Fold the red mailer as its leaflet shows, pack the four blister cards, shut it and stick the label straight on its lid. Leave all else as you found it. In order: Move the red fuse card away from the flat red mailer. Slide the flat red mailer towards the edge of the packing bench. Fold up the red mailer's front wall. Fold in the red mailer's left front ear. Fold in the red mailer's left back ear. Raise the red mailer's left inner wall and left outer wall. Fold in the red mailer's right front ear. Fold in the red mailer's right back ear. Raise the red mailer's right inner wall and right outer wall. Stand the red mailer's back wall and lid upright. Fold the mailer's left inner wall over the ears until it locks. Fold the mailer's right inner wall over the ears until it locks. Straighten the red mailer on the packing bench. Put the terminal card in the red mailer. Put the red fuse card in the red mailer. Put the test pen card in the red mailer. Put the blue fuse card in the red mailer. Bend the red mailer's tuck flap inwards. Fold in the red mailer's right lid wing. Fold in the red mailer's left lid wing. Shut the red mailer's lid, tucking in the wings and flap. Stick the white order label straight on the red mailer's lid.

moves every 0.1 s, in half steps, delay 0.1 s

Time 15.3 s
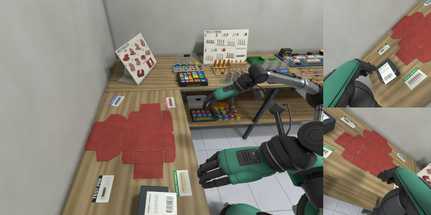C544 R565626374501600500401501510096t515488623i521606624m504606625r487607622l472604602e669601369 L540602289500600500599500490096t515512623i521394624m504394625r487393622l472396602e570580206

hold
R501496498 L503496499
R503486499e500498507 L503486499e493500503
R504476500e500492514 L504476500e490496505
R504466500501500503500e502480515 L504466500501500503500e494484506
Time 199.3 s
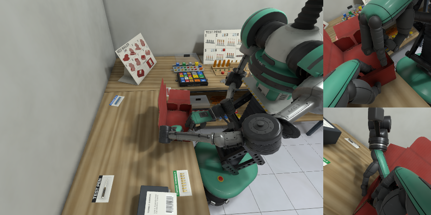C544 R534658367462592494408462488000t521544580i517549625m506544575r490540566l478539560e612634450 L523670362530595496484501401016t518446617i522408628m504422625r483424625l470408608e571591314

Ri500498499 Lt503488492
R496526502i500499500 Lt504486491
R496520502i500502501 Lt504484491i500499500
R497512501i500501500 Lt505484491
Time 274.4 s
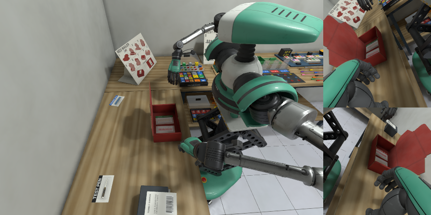C544 R522644465500600500480500402052t515514625i521580626m504580625r487581621l473583609e595571523 L531644326500600500532499405052t515486624i521420625m504419625r488419622l473417609e611577275

R434514499500532500500 L429516505502474501500
R421518498500538500500 L416520507500470500500
R422518501500538500500 L415520508500470500500
R425516500500538500500 L418518508500470500500
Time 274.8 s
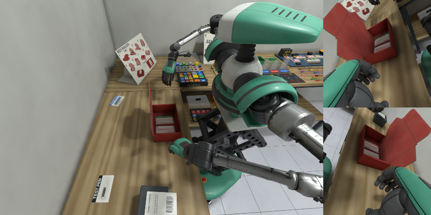C544 R509647465500600500458500409052t515514625i521580626m504580625r487581621l473583609e585576526 L516648327501600500548500412052t515486624i521420625m504419625r488419622l473417609e598584271

R425516500499540502500 L419518506500470500500
R425516500499540502500 L417518505501468503500
R423516499499540502500 L417516500501468503500
R418514496502538501500 L418512491499470502500
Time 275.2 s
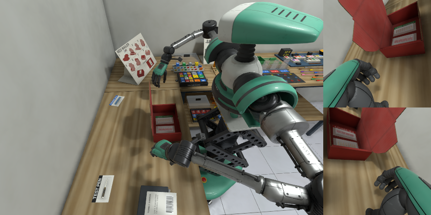C544 R492651465501600500434500425052t515514625i521580626m504580625r487581621l473583609e575587527 L498651328501600501567500426052t515486624i521420625m504419625r488419622l473417609e584594270

R414510491502538501500 L420510481499470502500
R407508487499540502500 L422506475499470502500
R405506483499540502500 L422504470499470502500
R404504480502540501500 L423502469499470502500
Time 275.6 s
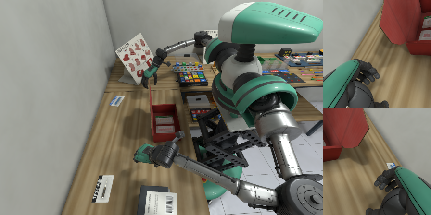C544 R473654463501600499415501447052t515514625i521580626m504580625r487581621l473583609e561605523 L481653324501600501582500442052t515486624i521420625m504419625r488419622l473417609e574601272

R404504480502540501500 L423502469499468502500
R404506480502540501500e421548446 L421504467499468502500e448518519
R404506480501538503500 L422504470497470501500
R404504480501538503500 L422506470497470501500
